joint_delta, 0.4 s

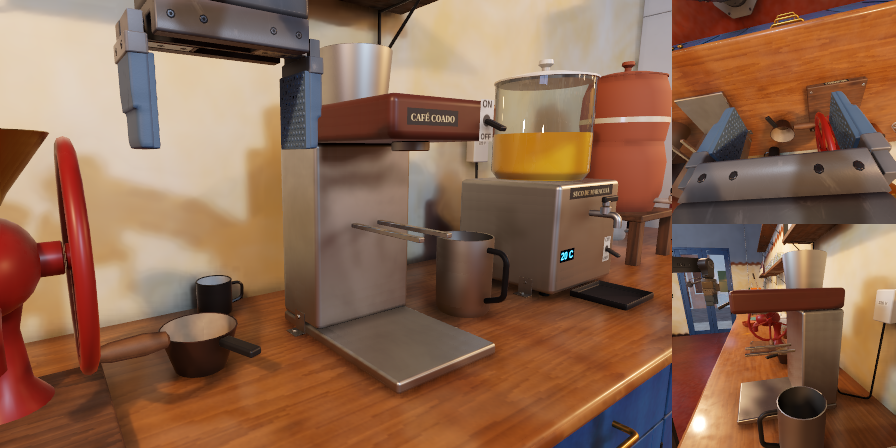R joints -58 14 71 0 95 58, 263 332 348, 0 0 -100, 0 100 0, 94. Camera -15 437 333, 82 -56 -16, -56 -83 -1

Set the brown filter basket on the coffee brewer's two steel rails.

R509496517496481486500
